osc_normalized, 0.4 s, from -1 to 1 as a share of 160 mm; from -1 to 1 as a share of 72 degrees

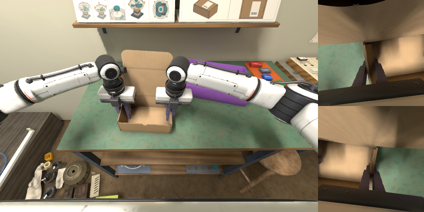R 461 -50 32, 0 3 -100, -4 -100 -3, 8. L 471 154 30, 0 0 -100, -4 -100 0, 24. Base. Head 0 52. Camera 145 0 514, 62 0 -78, 0 -100 0

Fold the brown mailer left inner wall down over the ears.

[0.000, 0.000, 0.000, 0.000, 0.000, 0.000, 0.92, 0.002, 0.003, 0.003, 0.001, -0.002, -0.001, 0.78, 0.000, 0.000, 0.000, 0.000, 0.000]
